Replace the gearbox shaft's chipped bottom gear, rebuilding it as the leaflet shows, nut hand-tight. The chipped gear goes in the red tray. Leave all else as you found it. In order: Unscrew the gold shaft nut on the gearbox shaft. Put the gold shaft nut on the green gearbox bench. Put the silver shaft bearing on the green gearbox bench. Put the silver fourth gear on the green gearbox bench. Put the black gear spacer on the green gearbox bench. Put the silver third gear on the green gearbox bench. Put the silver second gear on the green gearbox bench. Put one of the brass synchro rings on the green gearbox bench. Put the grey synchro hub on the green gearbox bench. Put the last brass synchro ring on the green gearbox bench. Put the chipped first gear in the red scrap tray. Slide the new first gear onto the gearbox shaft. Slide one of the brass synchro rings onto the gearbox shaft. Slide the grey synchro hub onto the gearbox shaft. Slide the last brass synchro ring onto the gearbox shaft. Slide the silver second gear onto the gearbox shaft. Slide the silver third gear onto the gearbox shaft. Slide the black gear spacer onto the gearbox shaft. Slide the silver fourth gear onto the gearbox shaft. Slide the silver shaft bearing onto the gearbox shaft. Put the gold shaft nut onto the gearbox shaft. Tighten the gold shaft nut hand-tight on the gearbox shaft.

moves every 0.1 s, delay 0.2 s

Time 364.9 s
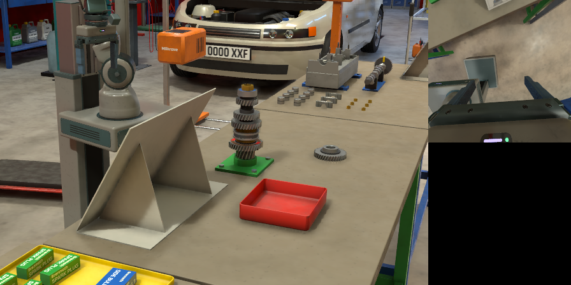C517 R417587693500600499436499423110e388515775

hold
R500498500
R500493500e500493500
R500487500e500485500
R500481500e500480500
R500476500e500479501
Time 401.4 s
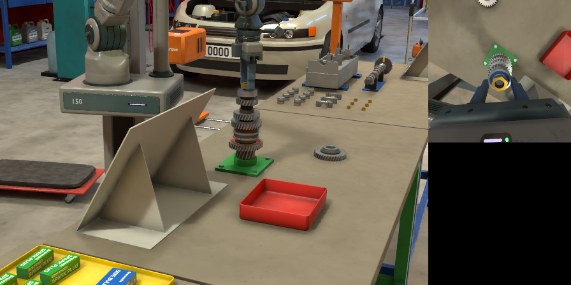C517 R525594678500600500506500400049e454495712

R500499500500553501500
R500499500500554501500
R499500500500554501500
R500500500500553501500
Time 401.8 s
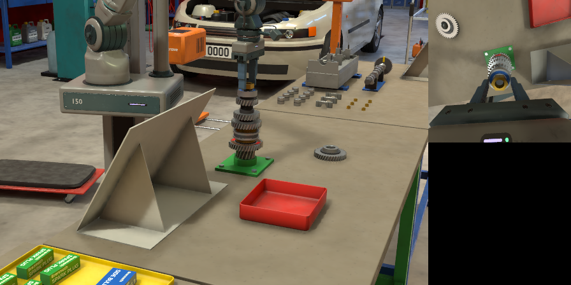C517 R525594678500600500432500427049e458494717

R500500500500553501500
R500500500500553500500
R499500500500553500500
R499500500500554501500
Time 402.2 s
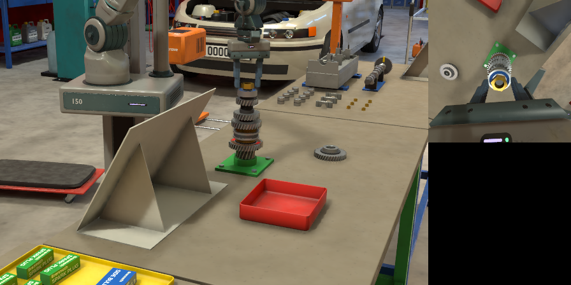C517 R525594678500600500400500498049e461494722

R500500500500554501500
R500500500500553501500
R500499500500553501500
R500499500500554501500
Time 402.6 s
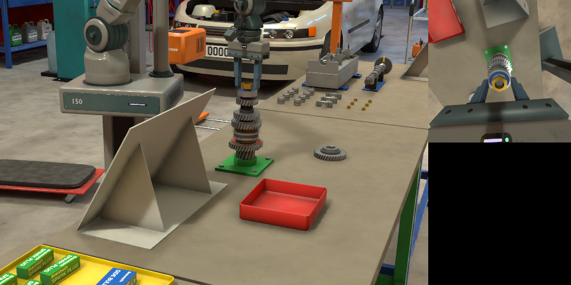C517 R525594678500600500429500571049e464494727

R500500500499552500500
R500500500499542500500
R499500500500530500500
R500500500500516500500
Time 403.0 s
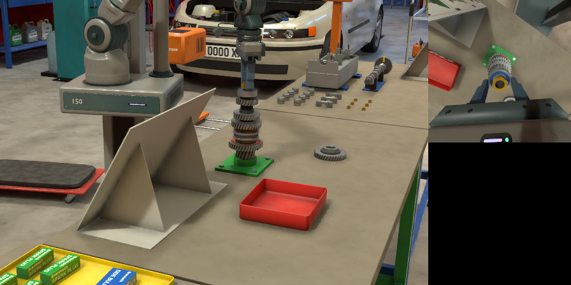C517 R525593678500600500496500600049e468494731

R500500500
hold
R499500500500500500460
R500500500500500500460
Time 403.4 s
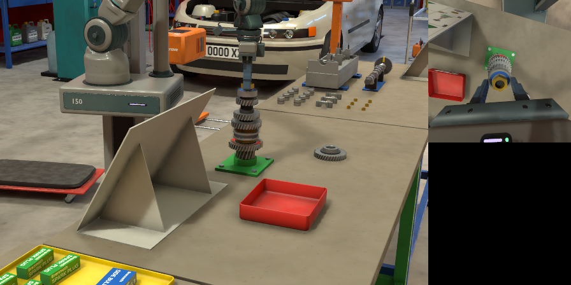C517 R525594678500600500510500599049e468494732

R500500499500500500468
hold
R500500499500498500500
R500500499500489500500
R500500500500477500500
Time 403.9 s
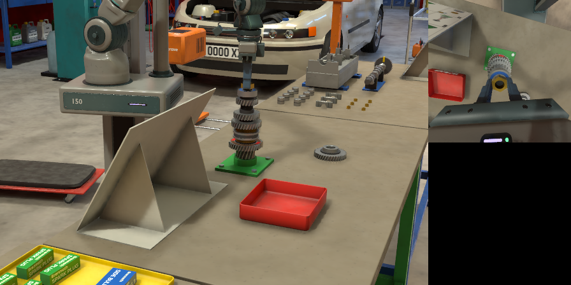C517 R525594679500600500509500600031e468495732

R500500500500464500500
R500500500500453500500
R500499500500448499500
R500499500500447499500
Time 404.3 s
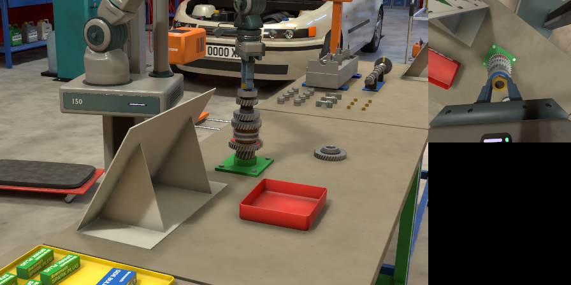C517 R525594678500600500469500595031e467494730

R500499500500448499500
R500499501501448499500e493500492
R499499501501448499500
R499499501500447499500
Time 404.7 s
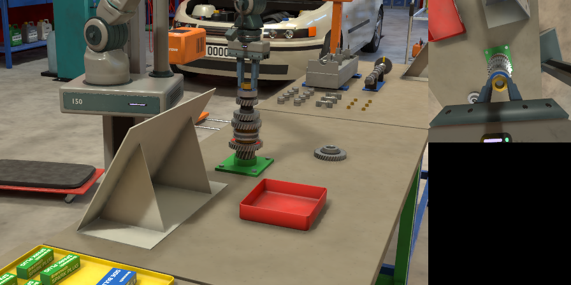C517 R525593678500600500407500536031e463494724

R499499501501447499500
R499499501501448499500
R499499501501448499500
R499499501501447499500
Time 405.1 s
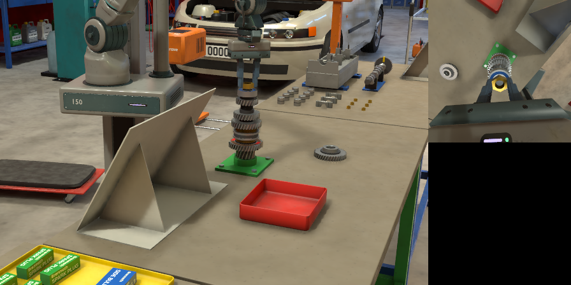C517 R525593678499600499409499459031e460494720

R498498501501447499500
R498498501501448498500
R498498501501448498500
R498498501501447499500
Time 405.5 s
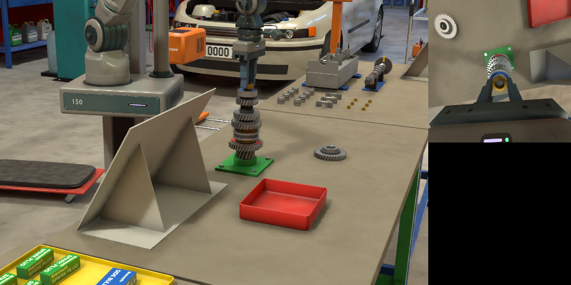C517 R525593678499600499465499406031e456495715

R498498501501447499500
R498498501501448499500
R498498501501448499500
R498498500501447499500
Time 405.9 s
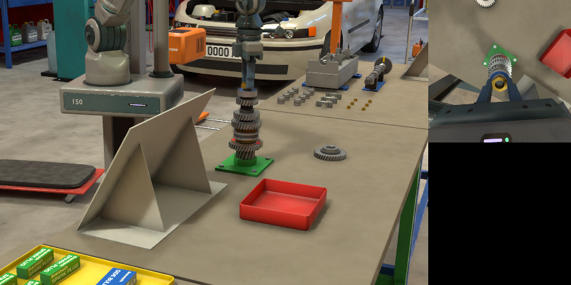C517 R525594678500600499542499409031e453496710

R498497500501447499500
R498497500501448499500
R499497500501448499500
R499497500501448499500
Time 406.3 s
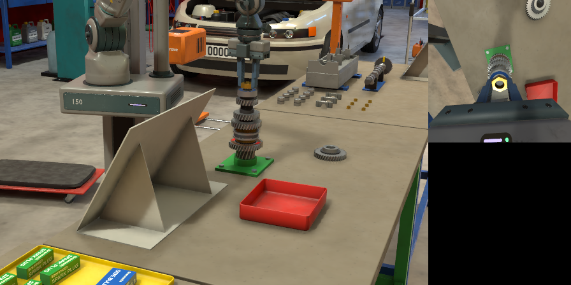C517 R525594678500600499594500466031e449498704

R499497500501447499500
R499497500501449499500
R499498500501459499500
R500500500500470499500
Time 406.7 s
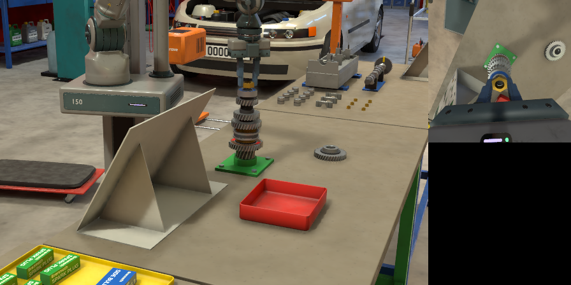C517 R525593678500600500594500534031e446501699

R500500501500484500500
R499500501500495500500
hold
hold
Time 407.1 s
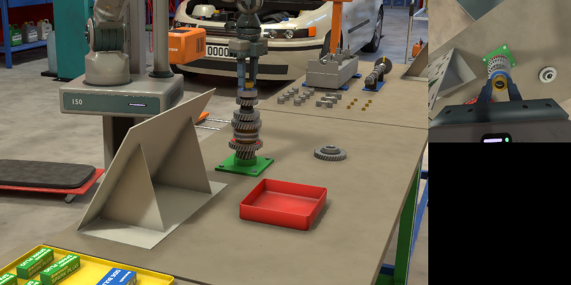C517 R525593678500600500576500566031e444503695

R500492500
R499484501500501500500
R493482505500506500500
R488486509500512500500
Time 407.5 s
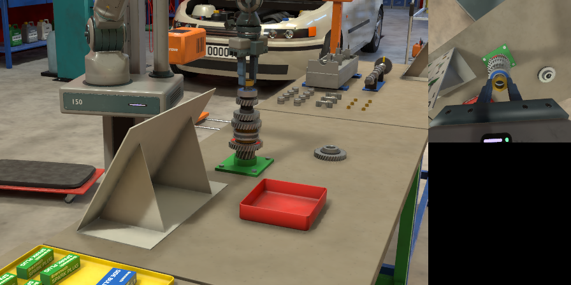C517 R525590679500600500576500565031e443502696

R485491512500516501500
R483497513500518501500
R483502514500519501500
R483504514500519500500
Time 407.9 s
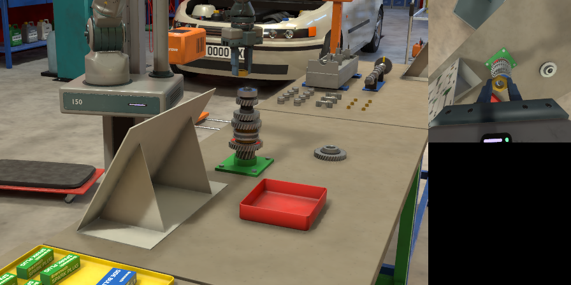C517 R520586683500600500587500550031e440497700

R485510513500519500500
R486516511500519501500
R487523510500518501500
R488528510500518500500
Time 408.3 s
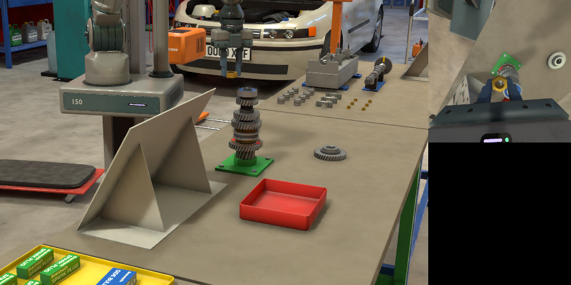C517 R513589689500600500597500523031e437491707

R488530510500519500500
R489531509500519500500
R489531509500518500500
R489531509500518500500
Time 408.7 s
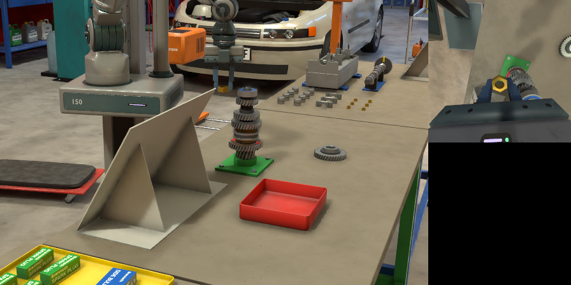C517 R508601693500600500600500495031e438491708

R488530509500519501500
R488530509500519501500
R489530509500518500500
R489531509500518500500
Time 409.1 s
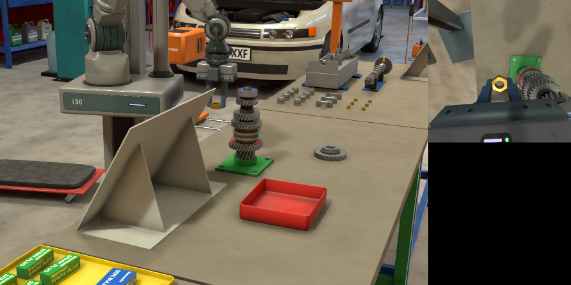C517 R503615697500600500595500468031e443493708

R488533509499519500500
R489536509499518501500
R491542508500514501500
R494546505500510500500
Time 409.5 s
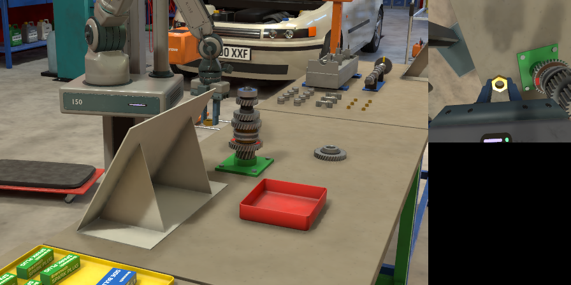C517 R498632701500600500580500440031e454498708

R497541502
R498531501499502500500
R499521500
R500513500
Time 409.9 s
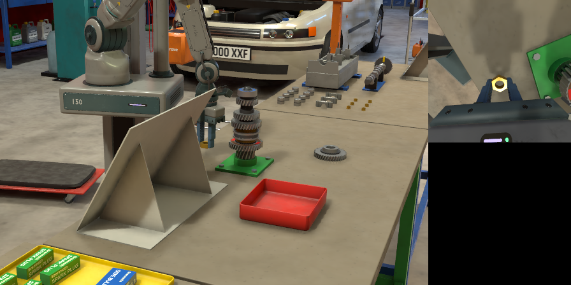C517 R496649703499600500574500433031e467508707

R499506500
hold
R500500500
hold
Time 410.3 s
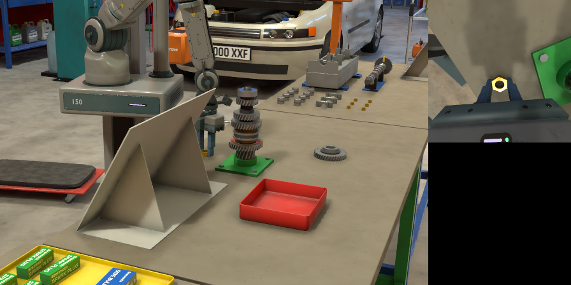C517 R496653703500600500574500433031e470511707

R500500500500500500518
hold
hold
hold
R500498500
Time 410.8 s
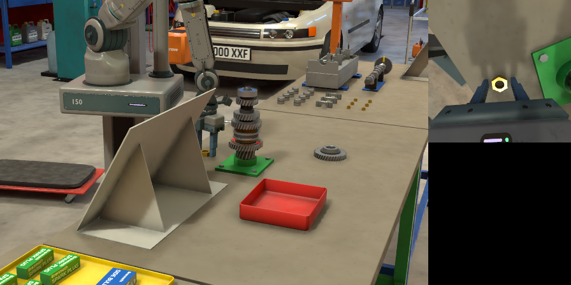C517 R496653702500600499574500433049e470511707

R500491500
R500484500500501499500
R502476498501506497503
R505472496501511494504
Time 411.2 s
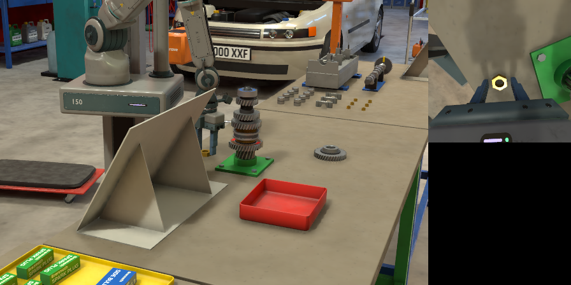C517 R496649703500600499574500432049e468508707

R508474495501514492500
R509478495501516491500
R509480494501517490500
R508480493501517490504
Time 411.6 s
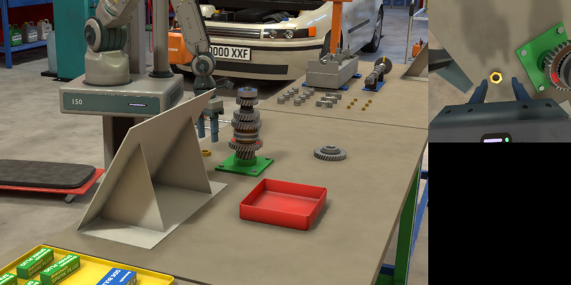C517 R499638701511599500558493419053e458500708

R508480493501516490500
R509479493501516490500
R509479493501517490500
R509479493501517490505
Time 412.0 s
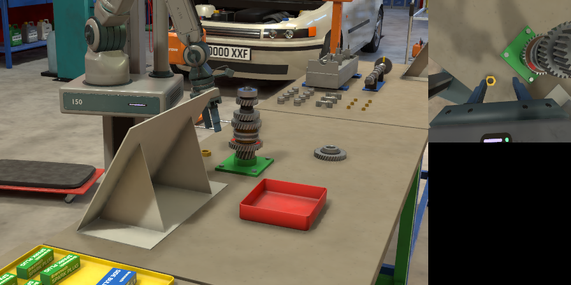C517 R503630698526597496535487407057e451494711

R508480493501516491500
R508480493501516491500
R508479493501516490500
R508479492500516490504
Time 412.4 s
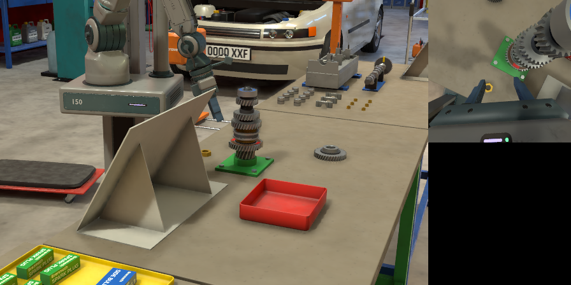C517 R506622695536593491512485402062e446490714

R508479492500515490500
R508479493501515490500
R507479492501515490500
R507479492501515490504
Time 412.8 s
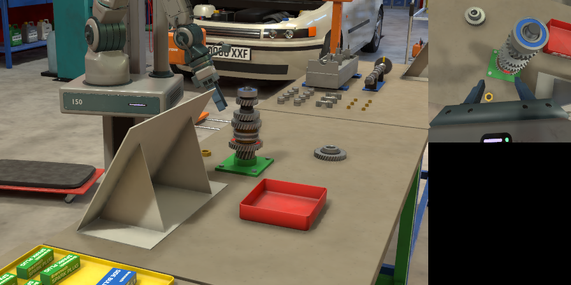C517 R510611691548586480483487402066e442485721

R507479492501515491500
R507479492501514491500
R507479492500514490500
R508479491500514490504
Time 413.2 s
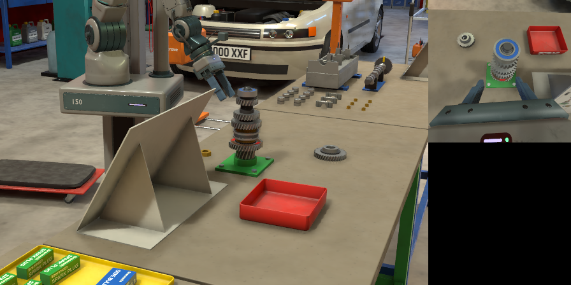C517 R513602688554579470461493408070e440482728

R515483488501513492500
R521488483501510493500
R521496484500506496500
R516501488
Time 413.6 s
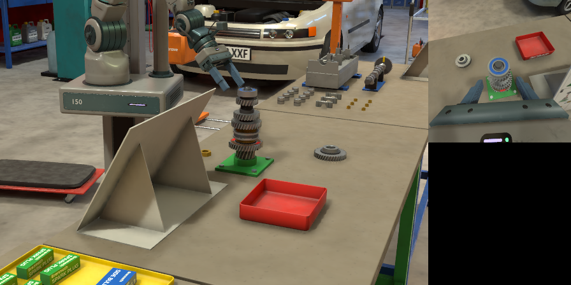C517 R518595684557572461445499417074e440481731

R509501494
hold
hold
hold
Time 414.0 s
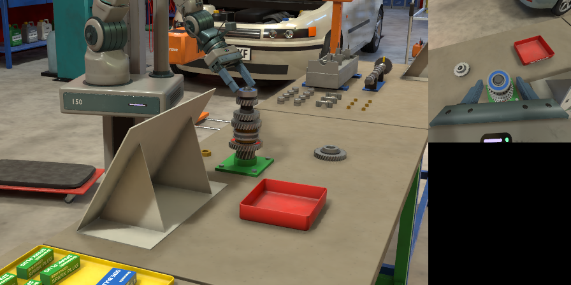C517 R524595679557571459442500419074e445483730

R503503499
R506505497
R508506496
R508504497
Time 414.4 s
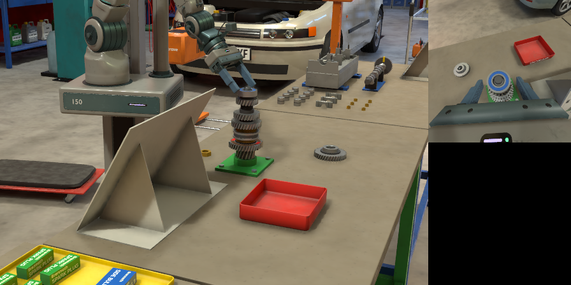C517 R525595679557571459442500419074e445483729

R505502499
R501501500500499500500
hold
hold
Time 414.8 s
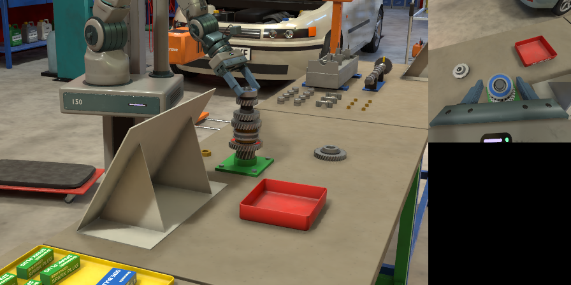C517 R527597678558571459442500418074e448485727

R500500500500500500467
hold
hold
hold
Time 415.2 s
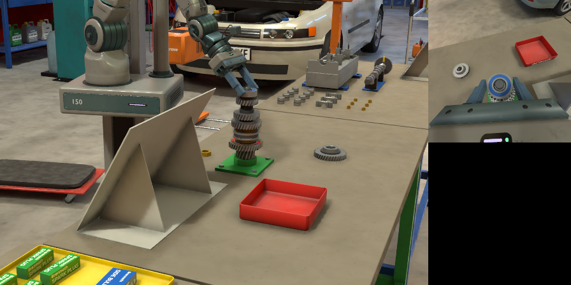C517 R527597678558571460443500418054e448485727

R500498500
R500492500
R500483500
R500474502
R500470506500499500500
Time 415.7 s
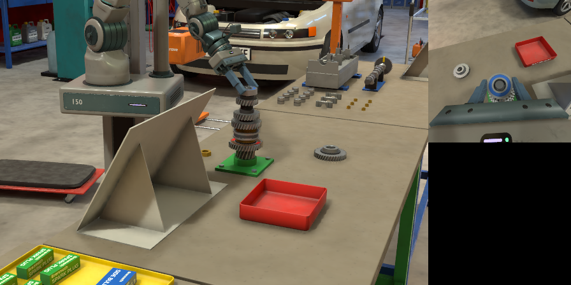C517 R527594677558571460443500418054e446484729

R499478520500497500500
R497492535500494500500
R497510542500492500500
R497525541500492500500
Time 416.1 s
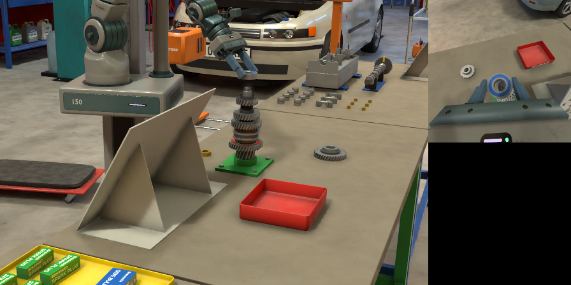C517 R527585686559571462446500416054e440479737

R498536534500493500500
R498543529500494500500
R498546527501495500500
R498546526501495500500
